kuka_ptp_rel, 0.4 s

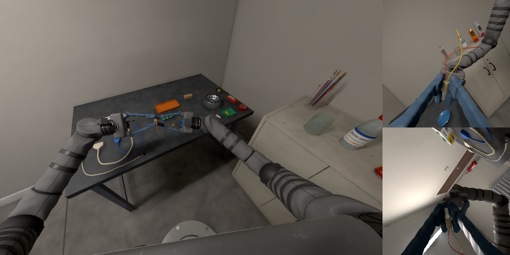R joints 34 20 -42 87 145 -56 68, 542 88 215, 5 99 16, -72 15 -68, 8. L joints 24 40 -22 102 -73 70 -133, 511 99 247, 11 -99 0, -70 -7 -71, 12. Camera 99 -10 626, 68 -8 -73, -12 -99 0

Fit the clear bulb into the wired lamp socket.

R: PTP_REL {A1 -0.09, A2 0.23, A3 -0.10, A4 0.76, A5 -0.35, A6 0.53, A7 0.30}
R: GRIP(0.0)
L: PTP_REL {A1 0.06, A2 -0.06, A3 -0.06, A4 -0.29, A5 0.03, A6 0.16, A7 -0.28}
L: GRIP(0.3)
